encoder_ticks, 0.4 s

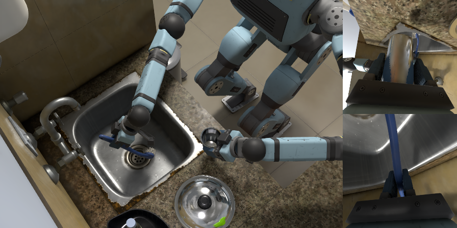R joints 73 -16 -59 26 16 -71 82, 859 42 902, 58 -22 -79, 56 81 18, 15. L joints 57 63 -62 104 111 -50 -45, 605 294 967, 26 -75 -60, 94 34 -1, 63. Torso joints 249. Camera 1014 677 2151, -27 -42 -87, -79 61 -5
2873,1863,1381,2343,2233,1242,2983,15,2701,2764,1347,3233,3309,1477,1538,63,249

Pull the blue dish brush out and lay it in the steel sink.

2863,1837,1458,2302,2294,1174,3050,0,2676,2824,1346,3288,3279,1515,1557,54,249
